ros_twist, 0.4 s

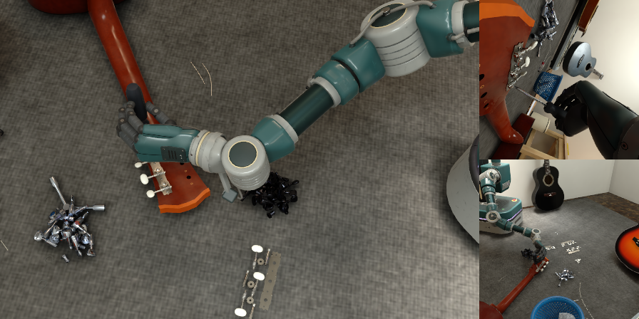R 587 -571 142, -16 -96 -25, 99 -17 2, 18, tips 4 29 123, 21 61 125, 4 63 126, -12 64 123, -27 59 109. Camera 823 -87 1004, -34 -33 -88, -80 60 8

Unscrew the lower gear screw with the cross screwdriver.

twist: {linear: {x: 0.005, y: 0.003, z: 0.001}, angular: {x: -0.03, y: -0.14, z: 0.86}}
gripper: {position: 0.004}
thumb: {thumb_x: 0.000, thumb_y: 0.000, thumb_z: 0.000}
index: {index_x: 0.000, index_y: 0.000, index_z: 0.000}
middle: {middle_x: 0.000, middle_y: 0.000, middle_z: 0.000}
ring: {ring_x: 0.000, ring_y: 0.000, ring_z: 0.000}
little: {little_x: 0.000, little_y: 0.000, little_z: 0.000}
